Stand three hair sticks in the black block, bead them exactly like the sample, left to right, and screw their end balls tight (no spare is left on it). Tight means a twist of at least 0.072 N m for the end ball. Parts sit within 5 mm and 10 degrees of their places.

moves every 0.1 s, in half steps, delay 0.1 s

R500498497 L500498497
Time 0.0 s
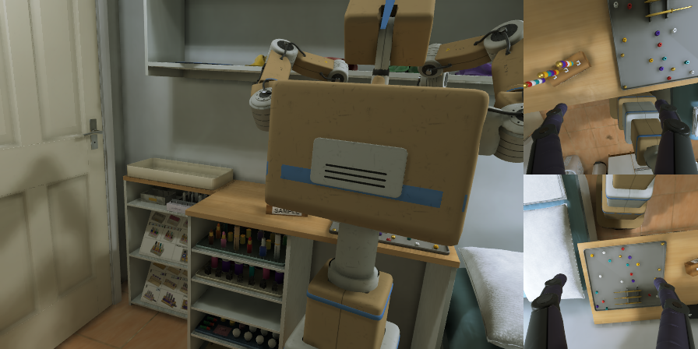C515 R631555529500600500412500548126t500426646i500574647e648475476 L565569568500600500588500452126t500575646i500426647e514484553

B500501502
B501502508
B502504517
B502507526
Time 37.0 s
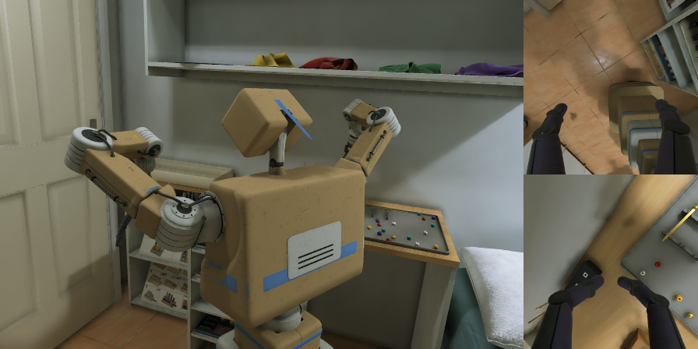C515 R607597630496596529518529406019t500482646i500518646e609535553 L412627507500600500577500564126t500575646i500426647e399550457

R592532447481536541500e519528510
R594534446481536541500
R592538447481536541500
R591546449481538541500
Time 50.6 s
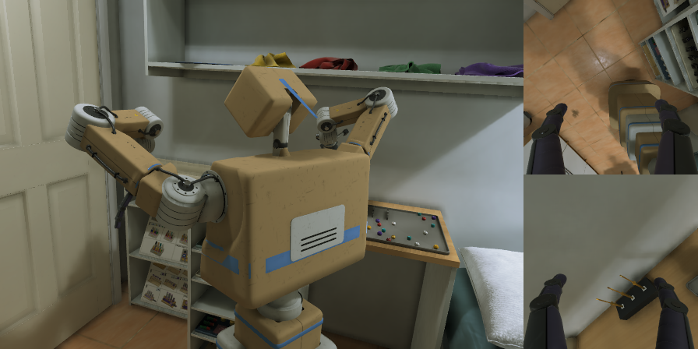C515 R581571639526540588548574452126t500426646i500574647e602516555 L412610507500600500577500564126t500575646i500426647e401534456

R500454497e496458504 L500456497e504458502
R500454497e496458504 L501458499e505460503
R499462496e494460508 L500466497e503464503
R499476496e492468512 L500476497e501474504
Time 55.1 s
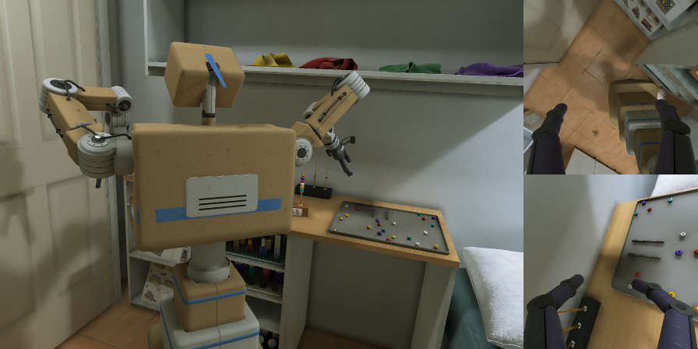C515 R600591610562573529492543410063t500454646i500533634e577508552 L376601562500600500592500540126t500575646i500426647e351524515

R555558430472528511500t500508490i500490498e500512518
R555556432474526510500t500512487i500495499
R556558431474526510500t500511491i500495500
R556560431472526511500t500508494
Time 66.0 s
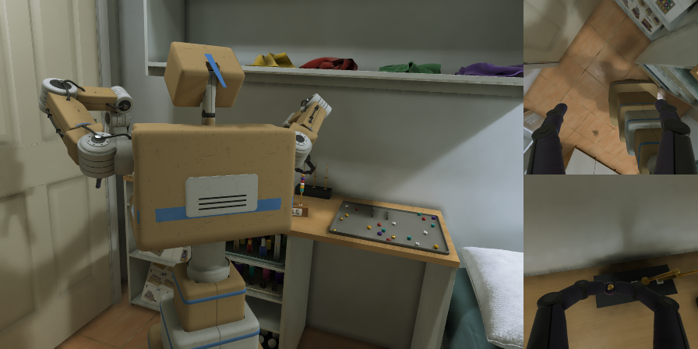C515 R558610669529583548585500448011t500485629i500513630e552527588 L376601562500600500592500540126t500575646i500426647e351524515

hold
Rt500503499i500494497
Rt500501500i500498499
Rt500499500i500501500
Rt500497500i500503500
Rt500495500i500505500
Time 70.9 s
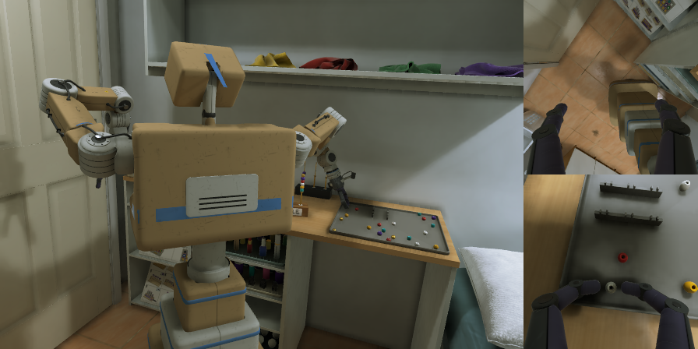C515 R602633619546588487473500404027t500478630i500521630e566538585 L376601562500600500592500540126t500575646i500426647e351524515

hold
R500496497t500505500i500496501
hold
Rt500505500i500495500
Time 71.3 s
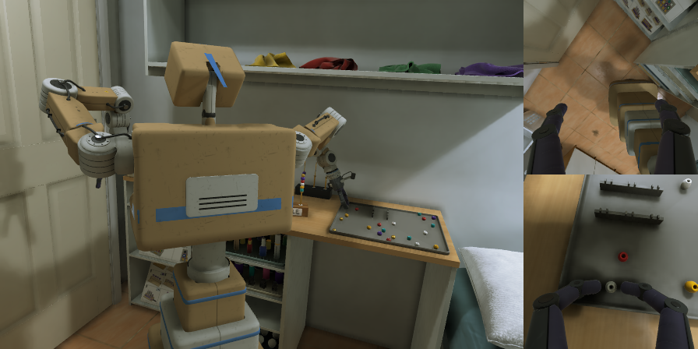C515 R602634619546588487473500404021t500482630i500519631e566538585 L376601562500600500592500540126t500575646i500426647e351524515

Rt500503500i500495500
Rt500502500i500495500
Rt500502500i500495500
Rt500503500i500495500
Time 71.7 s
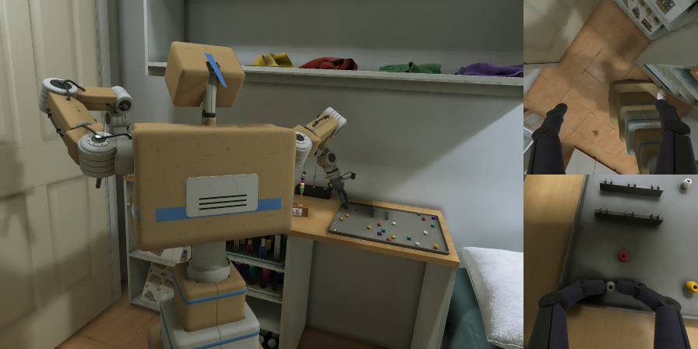C515 R602634619546588487473500404013t500485630i500514631e566538585 L376601562500600500592500540126t500575646i500426647e351524515

Rt500501500i500499500
Rt500501499i500497498
Rt500502497i500494496
Rt500504497i500492495
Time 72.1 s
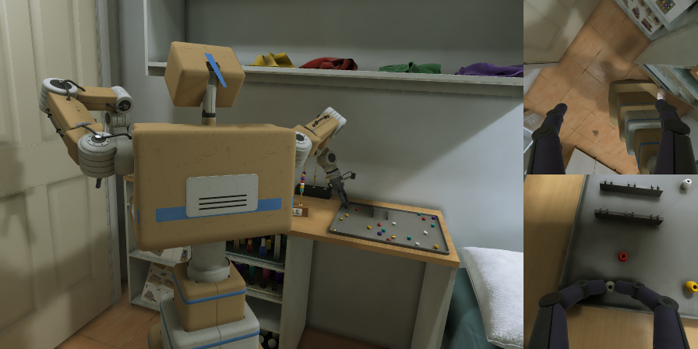C515 R602634619546588487473500404010t500485630i500512631e566538585 L376601562500600500592500540126t500575646i500426647e351524515

hold
Rt500505498i500493497
hold
hold
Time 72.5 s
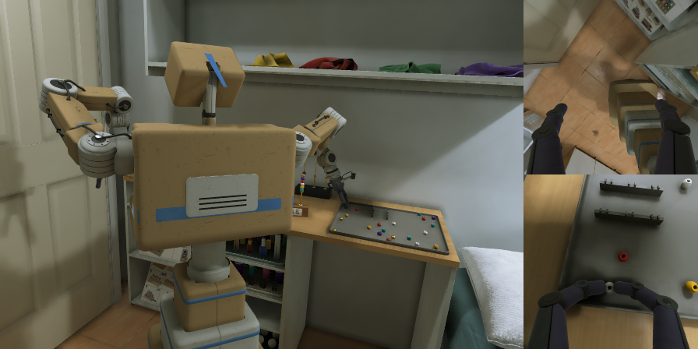C515 R602634619546588487473500404009t500486629i500511630e566538585 L376601562500600500592500540126t500575646i500426647e351524515

R500494497i500492496
R500490497
R497484497
R497480497
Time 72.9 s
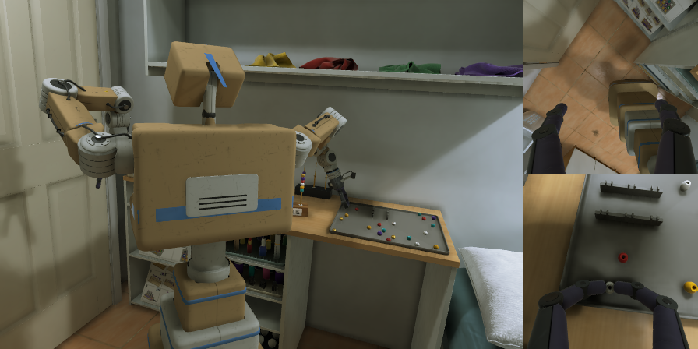C515 R602632619546588487473500404009t500486630i500511630e567538584 L376601562500600500592500540126t500575646i500426647e351524515

R499474499
R497464500499498499500
R485444510500486497500
R472426522501472499500
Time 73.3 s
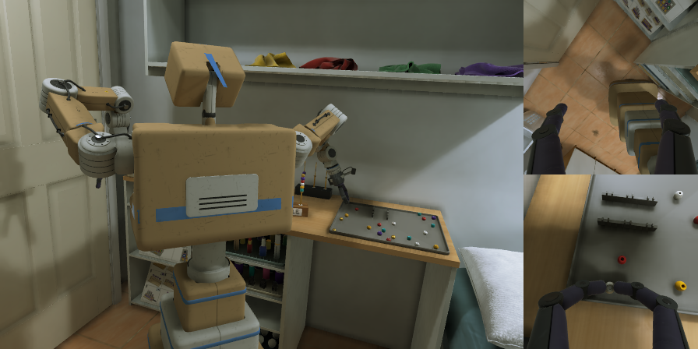C515 R601625620547588489477500403009t500486630i500511630e566533583 L376601562500600500592500540126t500575646i500426647e351524515

R463418533500462500500
R457418541500454500500
R452416548500450500500
R451418547500450500500
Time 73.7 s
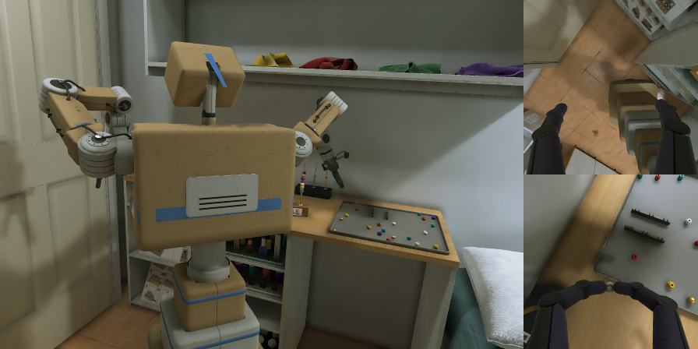C515 R592609629548588505509501400009t500486630i500511630e564521579 L376601562500600500592500540126t500575646i500426647e351524515

R449422548500450500500
R445426552500448500500
R441438558500446500500e475478499
R437450564500446500500e481494506
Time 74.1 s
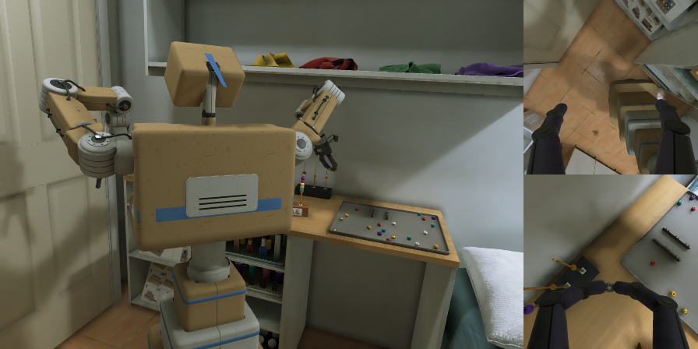C515 R580594641543588522545500411009t500486630i500511630e559513576 L376601561500600500592500540126t500575646i500426647e351524515

R432466568500446500500e482508516
R431478570501448499500e479514524
R431490567503452500500e474516525
R435494563501456501500e476522527
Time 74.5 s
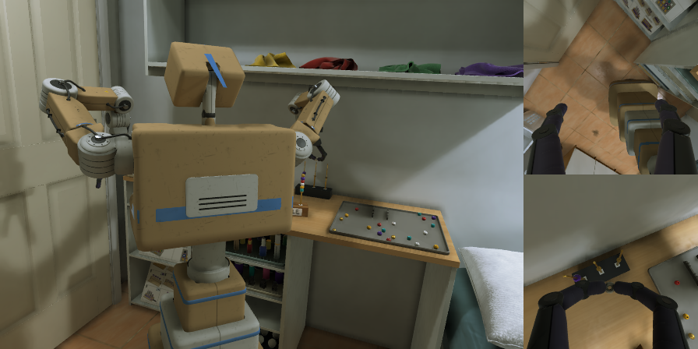C515 R566590657532588536575500434009t500486630i500511630e555515579 L376601562500600500592500540126t500575646i500426647e351524515

R454496544501468501500
R472496525501478501500
R485500510
R494502502501496499500
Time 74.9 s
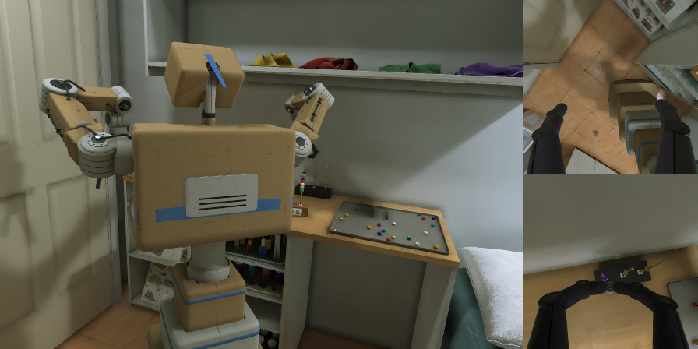C515 R558590664525588541585500447009t500486630i500511630e552517582 L376601562500600500592500540126t500575646i500426647e351524515

R499504499501498499500
R497504497
R499500496501500501500
R500498497
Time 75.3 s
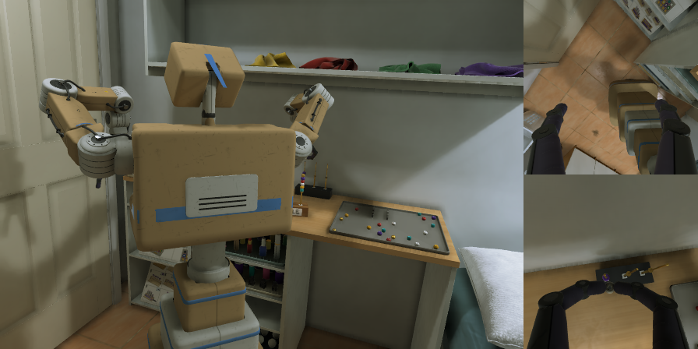C515 R558591664525587542586500448009t500486630i500511630e553518582 L376601562500600500592500540126t500575646i500426647e351524515

hold
hold
R499496496
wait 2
R500496503
R500498508
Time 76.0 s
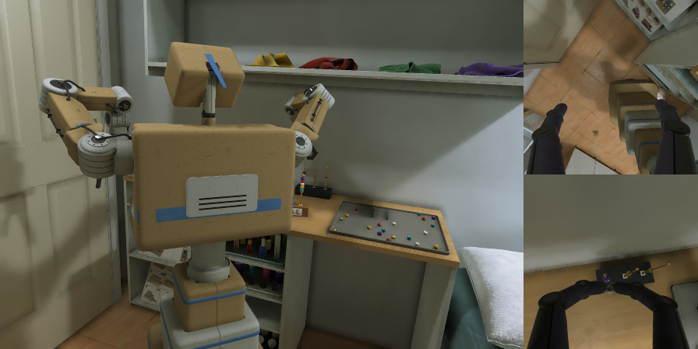C515 R558591665525587542585501448009t500486630i500511630e553518583 L376601562500600500592500540126t500575646i500426647e351524515

R499500514
R501502516
R501502513
R500502506
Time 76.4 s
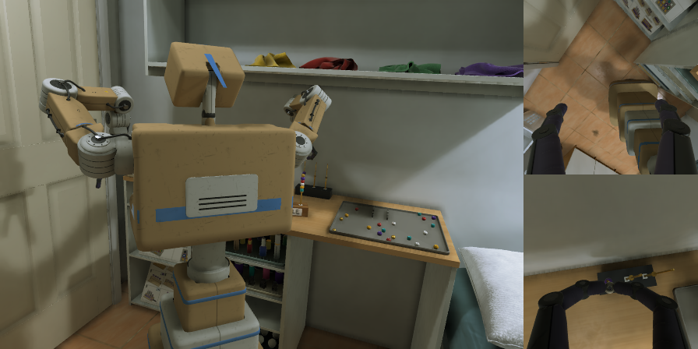C515 R558592668525588541585500448009t500486630i500511630e549520585 L376601562500600500592500540126t500575646i500426647e351524515

R500502500
R499504499
R500506497
R499510496
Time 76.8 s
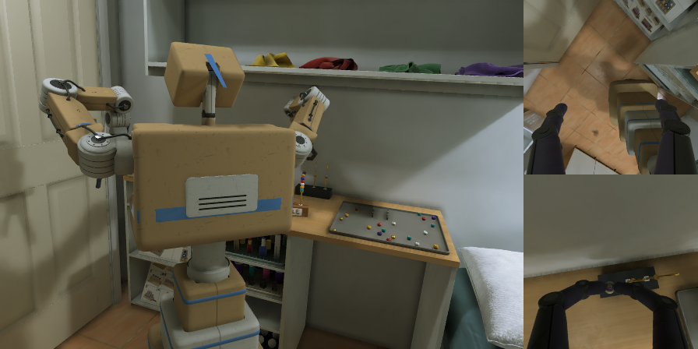C515 R559594669525588542585500448009t500486630i500511630e549521586 L376601562500600500592500540126t500575646i500426647e351524515

R499514496
R499520496
R499528496
R498536494
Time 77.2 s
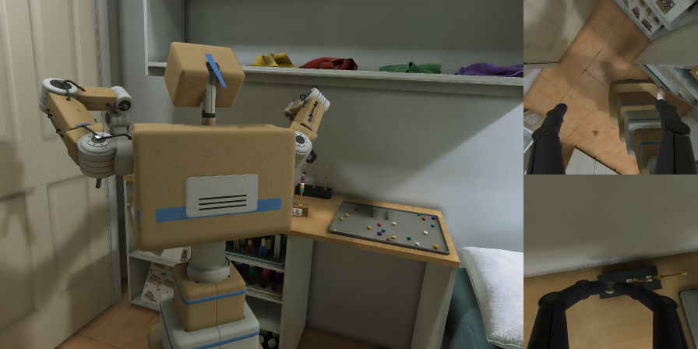C515 R559598669525587542585500448009t500486630i500511630e550523587 L376601562500600500592500540126t500575646i500426647e351524515

R498536494
R498532494
R499520496
R499512496
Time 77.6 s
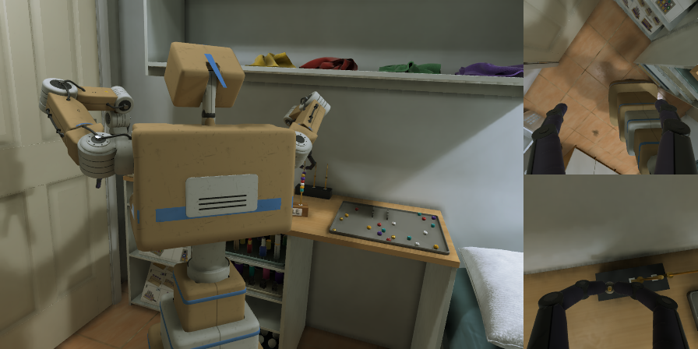C515 R558606669525587542585500448009t500486630i500511630e551526588 L376601562500600500592500540126t500575646i500426647e351524515

hold
hold
hold
hold
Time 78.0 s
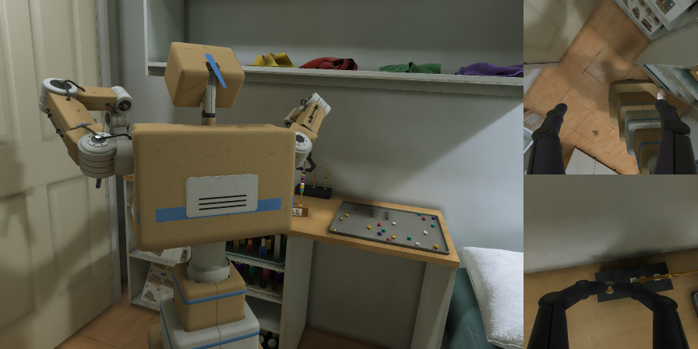C515 R558607669525587542585501448009t500486630i500511630e551526588 L376601562500600500592500540126t500575646i500426647e351524515

Rt500502499i500496498
Rt500499500i500501500
Rt500497500i500502500
Rt500496500i500504500
Rt500492502i500509500
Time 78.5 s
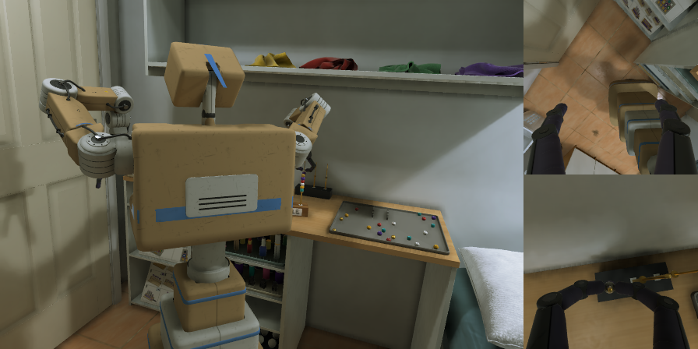C515 R558607669525587542585501448014t500483630i500513630e551526588 L376601562500600500592500540126t500575646i500426647e351524515

Rt500495500i500508500
hold
Ri500502500
hold
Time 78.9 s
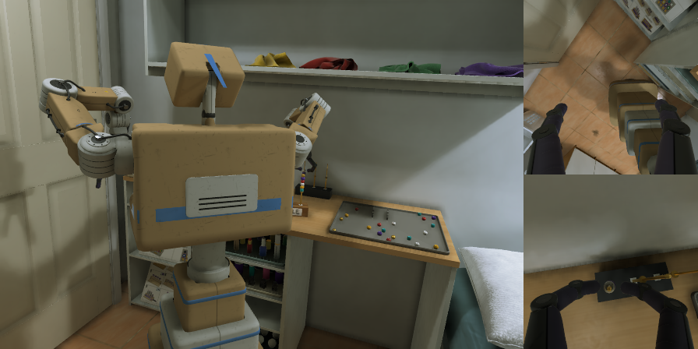C515 R558607669525587542585501448026t500478630i500521631e551526588 L376601562500600500592500540126t500575646i500426647e351524515

hold
R500488497
R500472497
R500446494
R502420487
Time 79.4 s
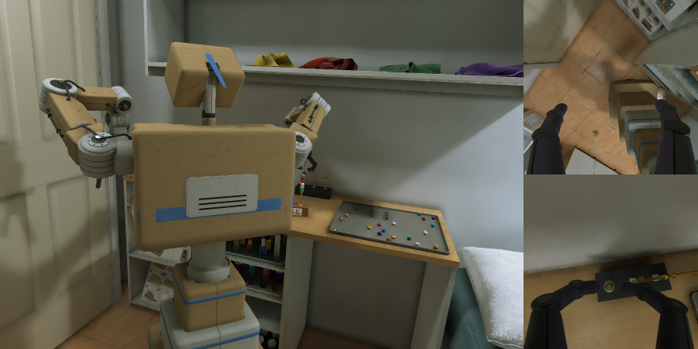C515 R558604669525588542586500448026t500478630i500521631e551524587 L376601562500600500592500540126t500575646i500426647e351524515

R513418467500506500500e510464475
R531434438500514500500e533466465
R546464416499522499500e552476456
R552490405499524499500
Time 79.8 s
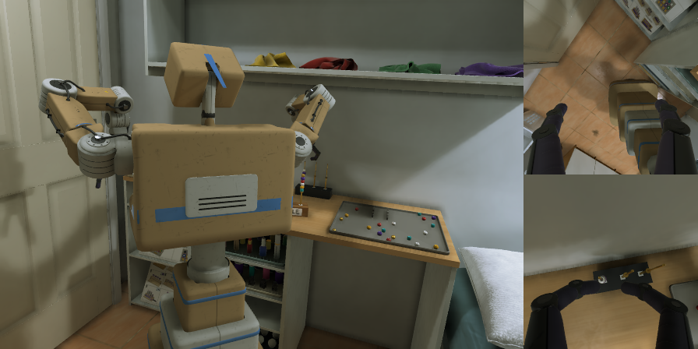C515 R563589660527587541582501443026t500478630i500521631e559516578 L376601562500600500592500540126t500575646i500426647e351524515

R552508402499524499500
R552514402497522500500e552494451
R553520400497524500500e544488447
R552524402497524500500e533484449
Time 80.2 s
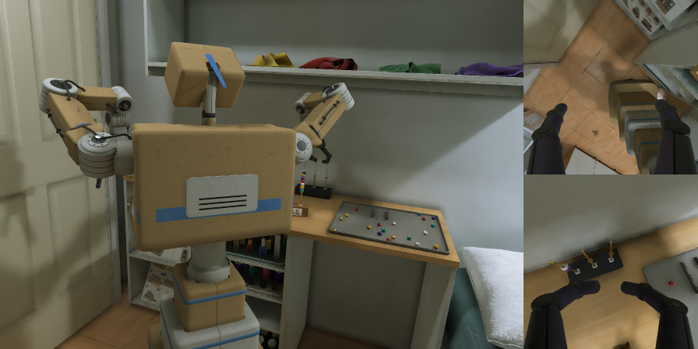C515 R574591641533587535572501431026t500478630i500521631e572515566 L376601562500600500592500540126t500575646i500426647e351524515

R552526402497524500500e533490449
R552528402499524499500e536498450
R551528404500522500500e527496452
R551530404499524501500e526496450
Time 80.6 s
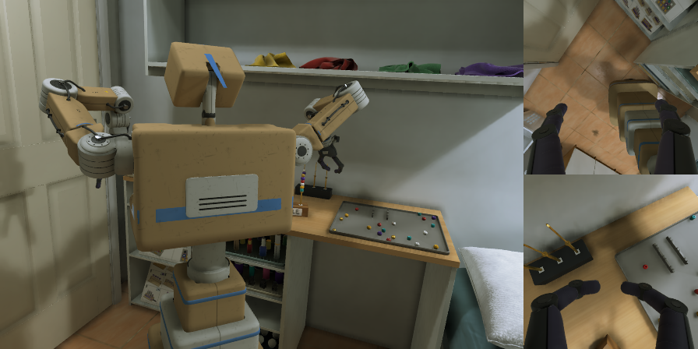C515 R585598621539587529559501420026t500478630i500521631e580514554 L376601562500600500592500540126t500575646i500426647e351524515

R549528405497524500500
R550528402497524500500
R552528402499522499500
R552526405499522499500
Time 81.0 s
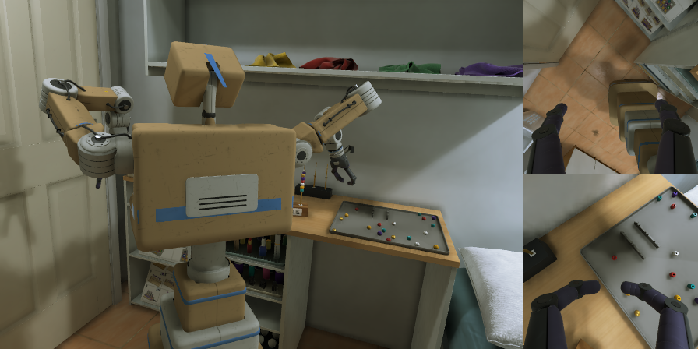C515 R596604601542588522545501411026t500478630i500521631e586514542 L376601562500600500592500540126t500575646i500426647e351524515

R551528404499522499500e517508447
R549528405500522500500e513508446
R549528405499524501500e509506447
R551526407497524500500
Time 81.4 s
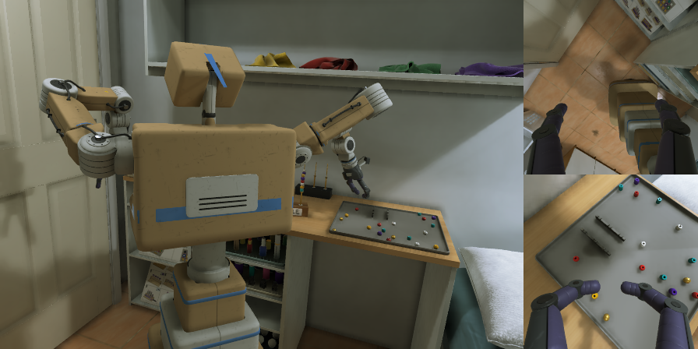C515 R607611581546588515531501405026t500478630i500521631e588515529 L376601561500600500592500540126t500575646i500426647e351524515

R551530407499522499500
R549534405500520500500
R543538419500518500500
R530542441500514500500e509516489
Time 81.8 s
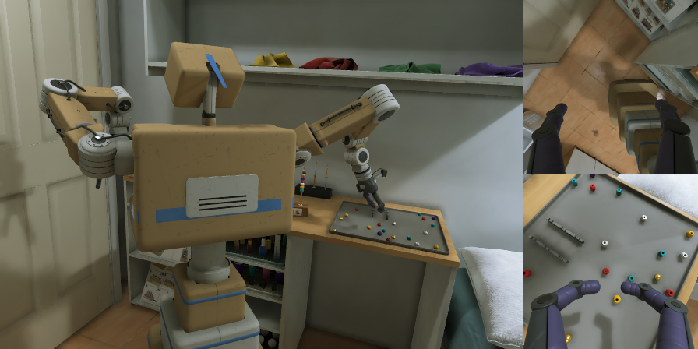C515 R618618562547588508515500401026t500478630i500521631e589517519 L376601561500600500592500540126t500575646i500426647e351524515

R515540465497508500500
R507528483499504499500
R502514496
R499504499
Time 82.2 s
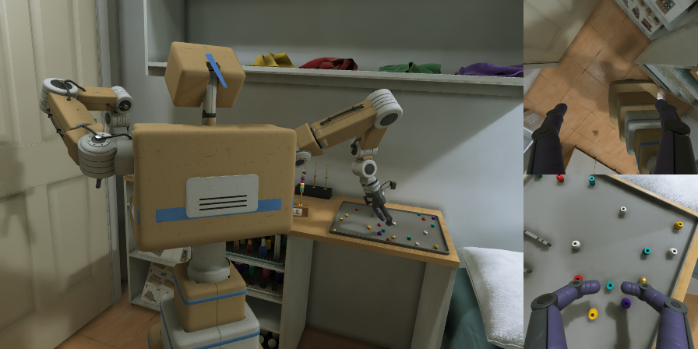C515 R621626556548588505510500401026t500478630i500521631e591520520 L376601562500600500592500540126t500575646i500426647e351524515

hold
hold
R499498499
R499504499
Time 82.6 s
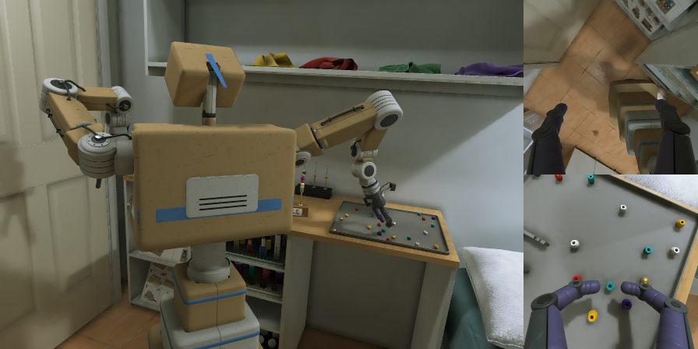C515 R621627556548588505510500401026t500478630i500521631e592521521 L376601561500600500592500540126t500575646i500426647e351524515

R499512499
R499518499
R499520499
R499520499
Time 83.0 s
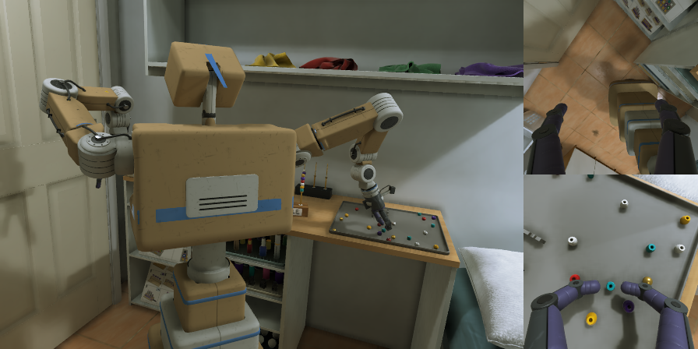C515 R621631556548588505510500401026t500478630i500521631e593523522 L376601562500600500592500540126t500575646i500426647e351524515

R497518497
R499512496
R500504497
hold
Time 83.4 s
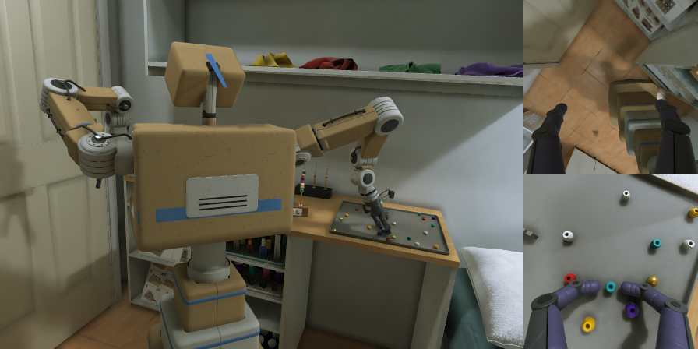C515 R621634556548588505510500401026t500478630i500521631e594525524 L376601562500600500592500540126t500575646i500426647e351524515

hold
Rt500506500i500495500
hold
Ri500495500
Rt500503500i500495500
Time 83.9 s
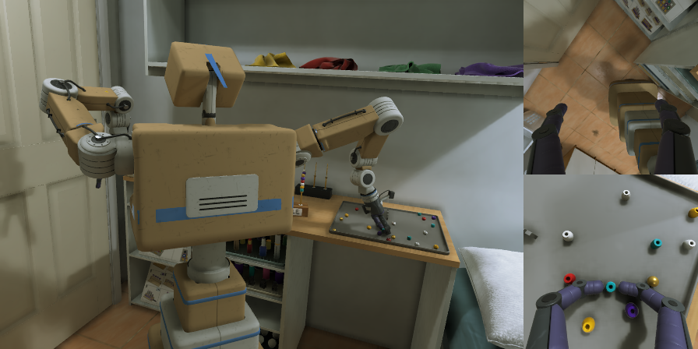C515 R621634556548588505510500401017t500484630i500517631e594525524 L376601562500600500592500540126t500575646i500426647e351524515

Ri500495500
Rt500502500i500495500
Rt500503500i500495500
Rt500500499i500498498
Rt500502498i500495497
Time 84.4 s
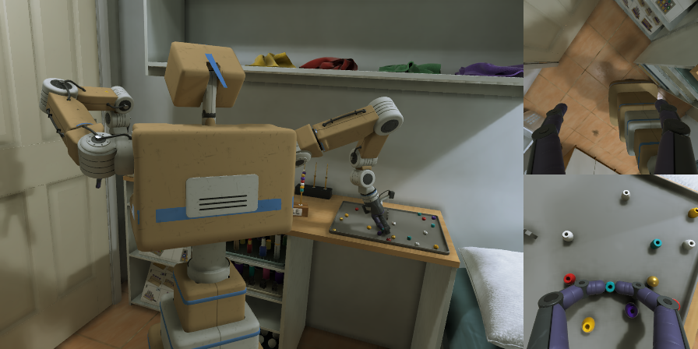C515 R621634556548588505510500401011t500485630i500512631e594525524 L376601561500600500592500540126t500575646i500426647e351524515

Rt500504497i500493495
hold
Rt500505498i500493497
hold
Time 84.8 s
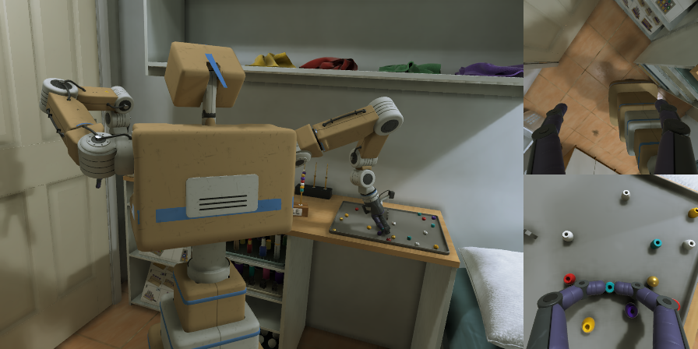C515 R621634556548588505510500401010t500485629i500511630e594525524 L376601562500600500592500540126t500575646i500426647e351524515

hold
R499494499
R499490499
R500486497
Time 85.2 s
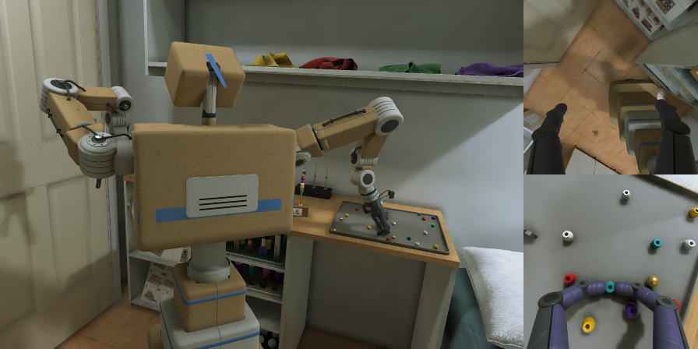C515 R621634556548588505510500401009t500486629i500512630e594525524 L376601562500600500592500540126t500575646i500426647e351524515

R499482499
R499472499
R496464504500498500500
R483456529500484500500
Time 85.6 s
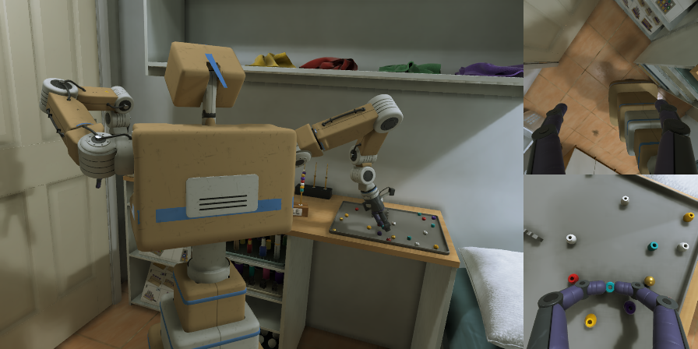C515 R621629556548588505510500401009t500486629i500512630e592521522 L376601562500600500592500540126t500575646i500426647e351524515

R467448556500470500500
R456452574500460500500
R451458586501454501500e497494511
R449460591501452501500e501500516
